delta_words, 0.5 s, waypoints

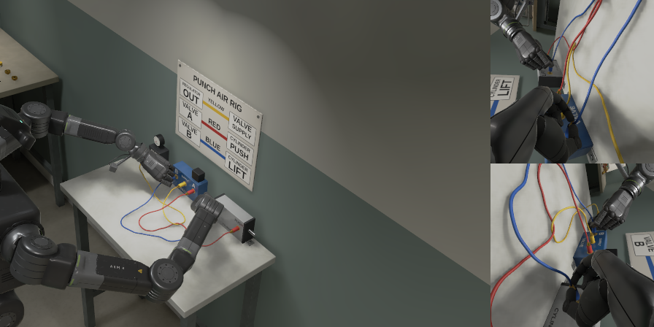R 12 1355 1526, 45 79 42, -69 0 73, 0, tips 18 35 107, 19 55 108, 7 44 66, -10 41 59, -22 41 53. L -147 1355 1700, 49 78 39, -63 0 78, 0, tips 18 -35 106, 19 -55 108, 7 -44 66, -10 -42 59, -21 -41 53. Base. Camera 1400, 6 59 81, 100 -10 0

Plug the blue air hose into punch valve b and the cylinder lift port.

R right 2 away 1t500504498i501496498m500500498r500501499l500500500 L right 3 away 4 tipaway 0t500495498i501504498m500499499r500499498l500500499
